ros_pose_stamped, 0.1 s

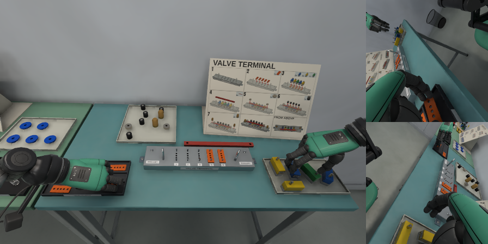R 393 -214 112, 0 -1 -100, 8 100 -1, 68, tips 15 5 124, 24 89 126, 6 89 125, -10 40 66, -21 39 60. L 376 364 42, 41 -5 -91, 9 100 -2, 39, tips 15 -19 124, 23 -71 125, 7 -75 125, -10 -42 59, -21 -41 53. Base. Camera 121 160 535, 73 -3 -68, -1 -100 4
right_pose: {position: {x: 0.3929, y: -0.2138, z: 0.1118}, orientation: {x: -0.041, y: -0.999, z: 0.004, w: 0.000}}
right_gripper: {position: 0.0684}
right_thumb: {thumb_x: 0.0152, thumb_y: 0.0052, thumb_z: 0.1243}
right_index: {index_x: 0.0235, index_y: 0.0887, index_z: 0.1255}
right_middle: {middle_x: 0.0059, middle_y: 0.0886, middle_z: 0.1253}
right_ring: {ring_x: -0.0099, ring_y: 0.0405, ring_z: 0.0660}
right_little: {little_x: -0.0213, little_y: 0.0391, little_z: 0.0596}
left_pose: {position: {x: 0.3762, y: 0.3638, z: 0.0417}, orientation: {x: 0.043, y: 0.976, z: -0.018, w: 0.211}}
left_gripper: {position: 0.0390}
left_thumb: {thumb_x: 0.0150, thumb_y: -0.0187, thumb_z: 0.1245}
left_index: {index_x: 0.0234, index_y: -0.0710, index_z: 0.1249}
left_middle: {middle_x: 0.0066, middle_y: -0.0746, middle_z: 0.1254}
left_ring: {ring_x: -0.0099, ring_y: -0.0416, ring_z: 0.0586}
left_little: {little_x: -0.0214, little_y: -0.0407, little_z: 0.0533}
base: {forward: 0.0000, left: 0.0000, turn_left: 0.000}

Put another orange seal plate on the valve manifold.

right_pose: {position: {x: 0.3931, y: -0.2140, z: 0.1116}, orientation: {x: -0.041, y: -0.999, z: 0.004, w: 0.000}}
right_thumb: {thumb_x: 0.0153, thumb_y: 0.0057, thumb_z: 0.1243}
right_index: {index_x: 0.0235, index_y: 0.0887, index_z: 0.1251}
right_middle: {middle_x: 0.0060, middle_y: 0.0883, middle_z: 0.1253}
right_ring: {ring_x: -0.0100, ring_y: 0.0409, ring_z: 0.0661}
right_little: {little_x: -0.0206, little_y: 0.0391, little_z: 0.0597}
left_pose: {position: {x: 0.3719, y: 0.3126, z: 0.0529}, orientation: {x: 0.167, y: 0.970, z: -0.036, w: 0.171}}
left_gripper: {position: 0.0354}
left_thumb: {thumb_x: 0.0150, thumb_y: -0.0218, thumb_z: 0.1239}
left_index: {index_x: 0.0234, index_y: -0.0706, index_z: 0.1245}
left_middle: {middle_x: 0.0066, middle_y: -0.0725, middle_z: 0.1248}
left_ring: {ring_x: -0.0100, ring_y: -0.0414, ring_z: 0.0596}
left_little: {little_x: -0.0209, little_y: -0.0406, little_z: 0.0539}
